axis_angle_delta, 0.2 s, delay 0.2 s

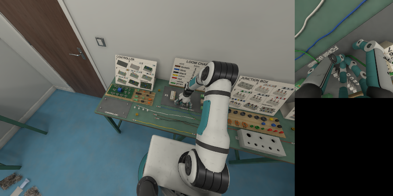R 600 16 871, 0 -1 -100, 100 0 0, 1, tips 0 -8 147, 47 -15 147, 6 6 147, -8 6 147, -83 -27 146. Base. Camera 11 204 1760, 53 14 -83, 25 -97 0

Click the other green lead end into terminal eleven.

position: -0.1 -0.3 2.4; rotation: 0.35 0.82 0.46 0.1; gripper: 0.0; thumb: 0.0 0.0 0.0; index: 0.0 0.0 0.0; middle: -0.2 0.1 0.0; ring: 0.3 0.0 0.0; little: 0.0 0.0 0.0
base: 0.0 0.0 0.0
